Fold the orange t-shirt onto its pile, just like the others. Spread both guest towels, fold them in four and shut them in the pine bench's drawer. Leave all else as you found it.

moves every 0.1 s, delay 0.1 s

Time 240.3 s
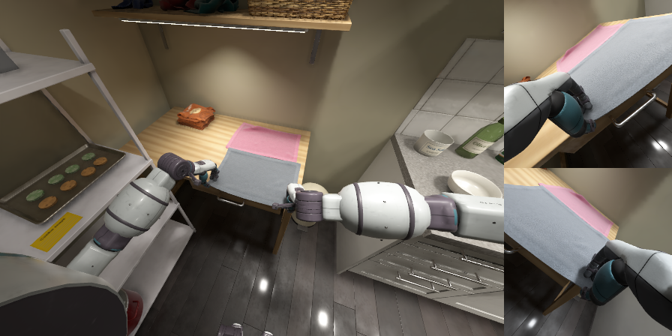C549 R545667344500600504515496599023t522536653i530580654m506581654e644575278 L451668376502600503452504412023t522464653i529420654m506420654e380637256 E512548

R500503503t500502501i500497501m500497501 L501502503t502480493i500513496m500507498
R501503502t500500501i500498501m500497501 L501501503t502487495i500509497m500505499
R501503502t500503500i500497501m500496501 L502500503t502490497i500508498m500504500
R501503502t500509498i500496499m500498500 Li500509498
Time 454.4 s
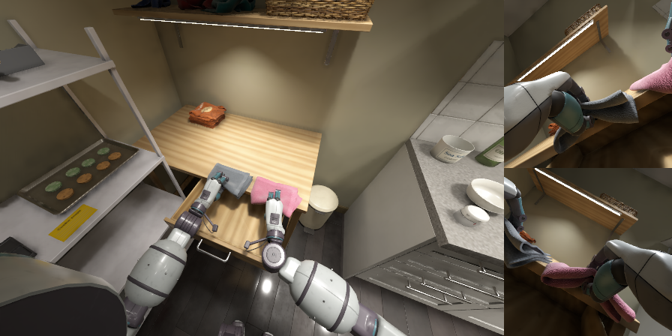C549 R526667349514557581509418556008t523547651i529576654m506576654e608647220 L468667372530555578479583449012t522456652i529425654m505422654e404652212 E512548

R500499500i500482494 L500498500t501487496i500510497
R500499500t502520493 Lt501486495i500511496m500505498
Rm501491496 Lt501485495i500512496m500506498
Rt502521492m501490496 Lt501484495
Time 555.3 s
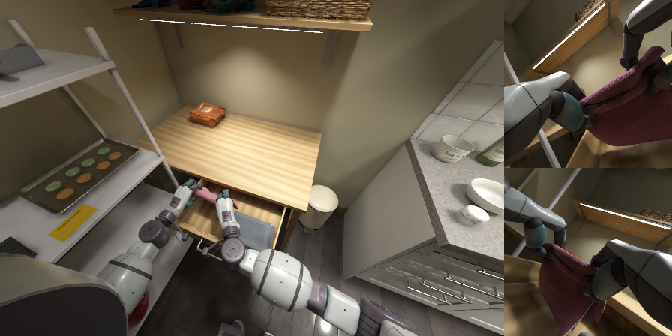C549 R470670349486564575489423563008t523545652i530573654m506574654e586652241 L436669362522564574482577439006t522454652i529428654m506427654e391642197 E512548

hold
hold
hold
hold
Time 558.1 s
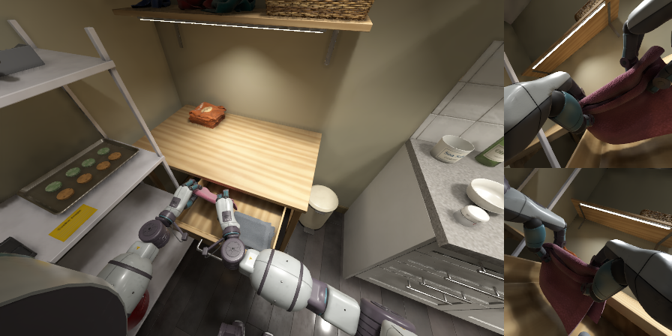C549 R470670349486564575489423563008t523545652i530573654m506574654e586652241 L436669362522564574482577439006t522454652i529428654m506427654e391642197 E512548

hold
hold
hold
R503501506e503497506 L502501507
R505501513 L504501514
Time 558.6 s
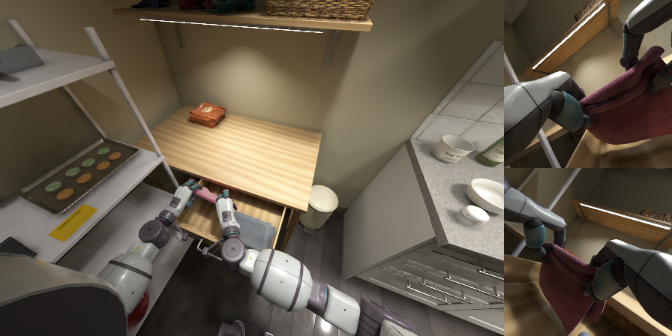C549 R470670349486564575489423563008t523545652i530573654m506574654e586652241 L436669362522564574482577439006t522454652i529428654m506427654e391642197 E512548

R506502516 L505502517
R505503514 L504503514
R504503509 L503503509
R503502505 L501502505
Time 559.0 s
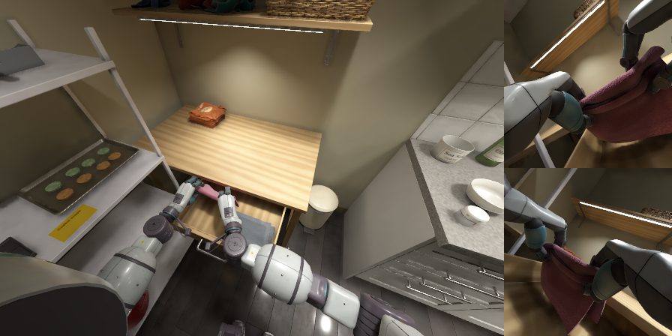C549 R472670353486564575488423563008t523545652i530573654m506574654e587651244 L438670367522564574482577439006t522454652i529428654m506427654e390644203 E512548

R501503501 L500503502499500500500
R500504498499500500500 L498504499
R498504494498500500500 L497504495498500501500
R497505492498500499500 L496505492498500501500
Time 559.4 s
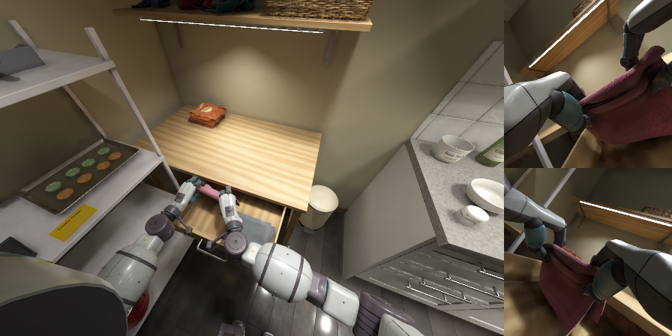C549 R472672355486565575489424563008t523545652i530573654m506573654e587651244 L438672368522565573482576438006t522454652i529428654m506427654e389644205 E512548

R496505490498500499500e500501498 L495504490498500501500
R496506489498500499500 L495506489
R496505489498500500500 L495506489498500500500
R496506489498500500500 L495506490498500500500m500508496
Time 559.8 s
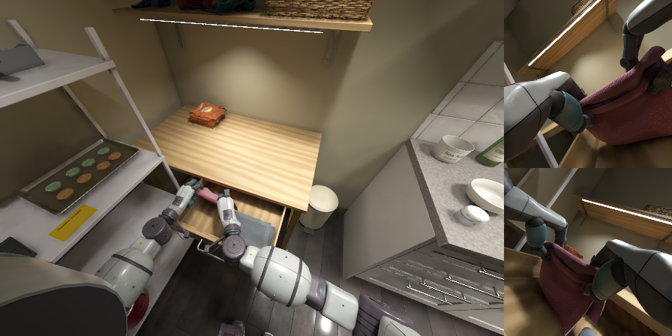C549 R471674351487567573488425566008t523545652i530573654m506573654e586652243 L437674364521567572481575436006t522454652i529428654m506427654e386641202 E512548

R496505490496499499500 L495505491497499501500
R496506491495499499500 L496506492495499502500
R497505492494498499500 L497505493494499502500e456471515
R497507492494498499500t501525490 L496506493494499502500e458471517
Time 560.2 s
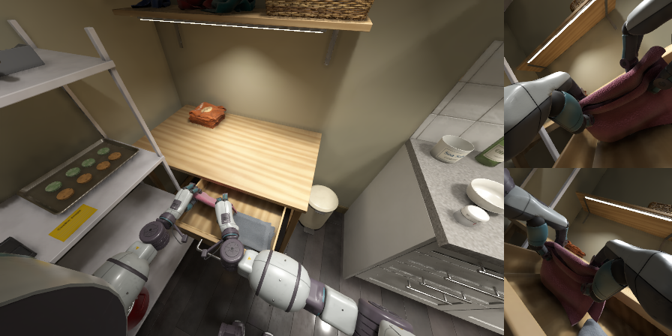C549 R469676347487570570487429569008t523545652i530573654m506573654e585653241 L435676360520570569481572433006t522454652i529428654m506428654e380637201 E512548

R497506492494498498500 L496507492494499501500e465473516
R497506491494499498500m500493497 L496507492494499502500e468474516
R497505492495499499500 L497505493495499502500e472476516
R498507493495499499500 L497507493495498502500i500518493
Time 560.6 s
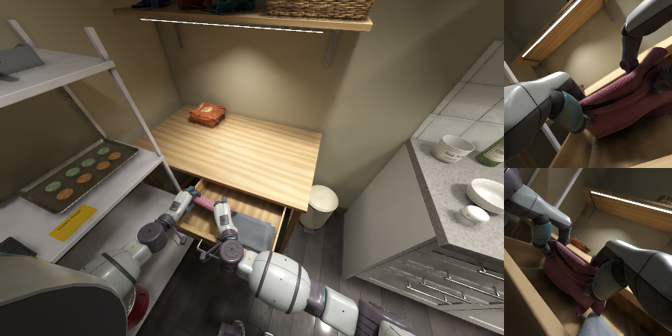C549 R468679344487575564484434574008t524544652i530573654m506573653e585652241 L434679357517575563480566427006t522454652i529428654m506428654e366626206 E512548

R499504496496499499500 L497505496496499501500
hold
hold
hold
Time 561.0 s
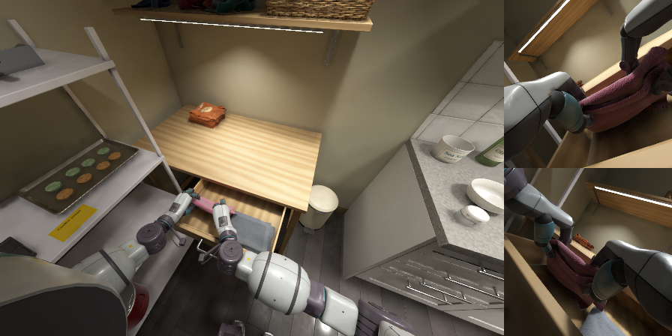C549 R467681341487578561483438577008t524544652i530573654m506573653e585653241 L433681355515579560480562424006t522455652i530428654m506428654e360621210 E512548

hold
hold
hold
Le506505495
Le514512488
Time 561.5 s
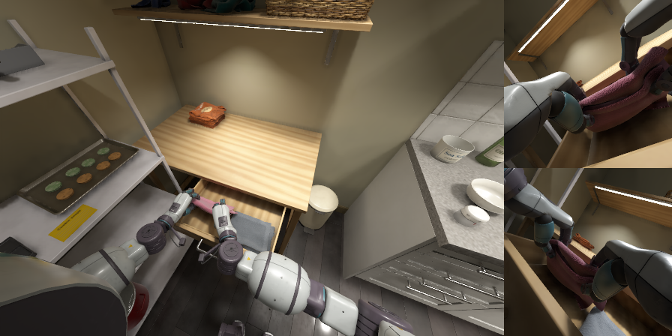C549 R467681341487579560483438577008t524544652i530573654m506573653e585653241 L433681355515579560480562424006t522455652i530428654m506428654e360620210 E512548

Le519516485
L500500500e518515486
R501500500 Le518514488
Le516512489
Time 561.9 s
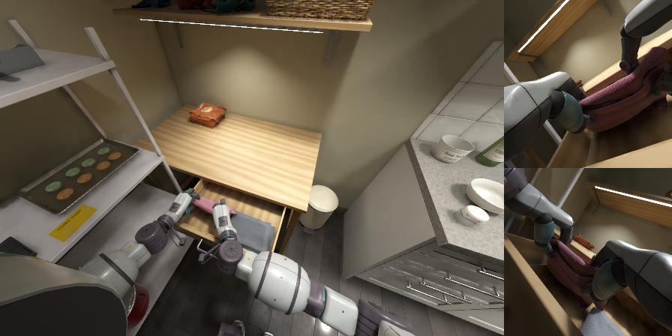C549 R467681341487579560483438577008t524544652i530573654m506573653e585653241 L433681355515579560480562424006t522455652i530428654m506428654e366626205 E512548

Le515511490
Le514510492
hold
Le508505496
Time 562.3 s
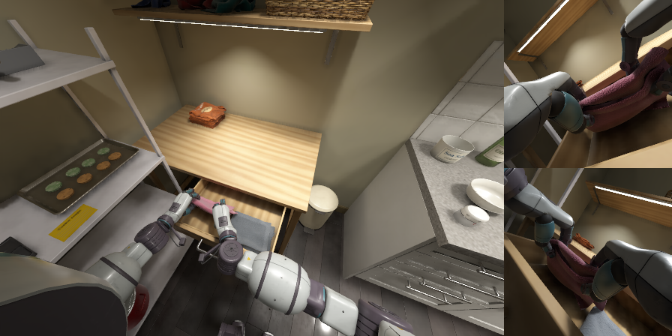C549 R467681341487579560483438577008t524544652i530573654m506573653e585653241 L433681355515579560480561424006t522455652i530428654m506428654e372631201 E512548

hold
hold
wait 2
R501499500 L499500500
R500497499501500500500
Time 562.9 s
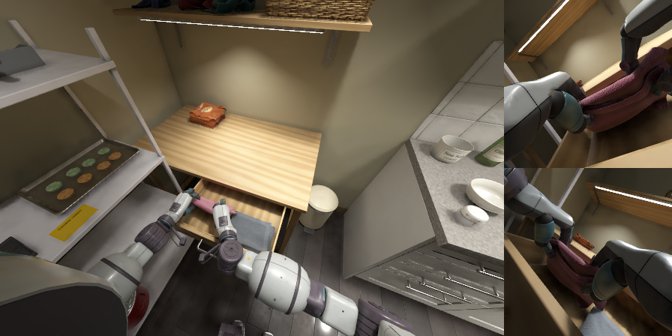C549 R467681341487579560483438577008t524544652i530573654m506573653e585653241 L433681355515579560480561424006t522455652i530428654m506428654e375632200 E512548

R499495498 L498501499499500500500
R498493496502500500500 L498502497
R497491495503500500500 L498503496498500501500
R497491494503500501500 L499504496498500501500
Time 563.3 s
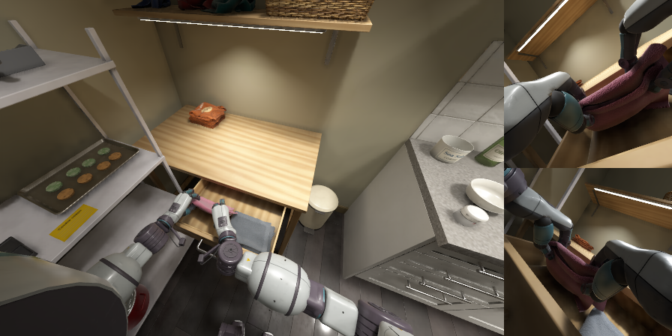C549 R466679341486578562483437576008t524544652i530573654m506573653e585653240 L432682354515579559480561423006t522455652i530428654m506428654e374631200 E512548

R497490495503500501500e500501500 L499503497498500501500
R497491495 L499503497498500500500
R497493497502500500500 L499502498498500500500
R498496498i499481493 L499501499
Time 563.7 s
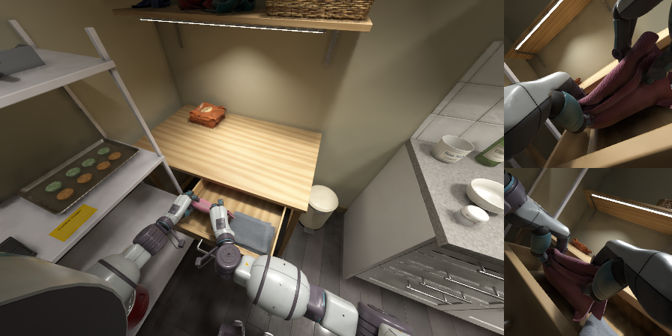C549 R465676338486575565484434573008t524545652i530573654m506573653e585653240 L432683352515581557479559422006t522455652i530428654m506428654e372630199 E512548

hold
hold
hold
Rm500493497 L500500500
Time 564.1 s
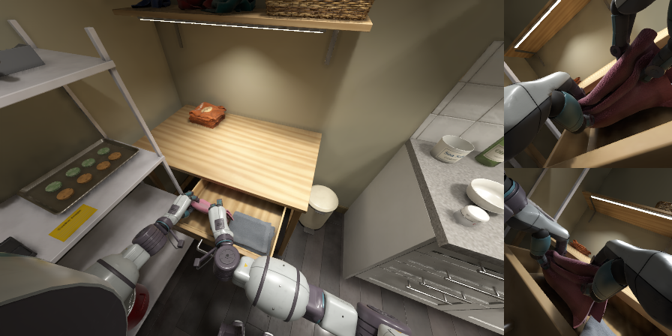C549 R464675338486574565484433573008t524544652i531573654m506573653e584653239 L432683352515581556479558421006t522455652i530428654m506428654e371629200 E512548

hold
hold
hold
R501499501501500500500 L500499501
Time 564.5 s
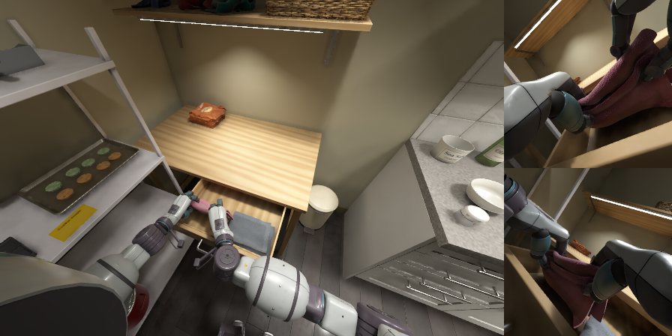C549 R464675338486574565484433573008t523544652i531573654m506573653e584653239 L432683352515581556479558421006t522455652i530428654m506428654e371629200 E512548

R502499502 L500498502501500500500
R503499505503501501500 L501497504502500500500
R505498508504502501500 L502497505503500500500
R506498510505502501500 L503495507504500499500
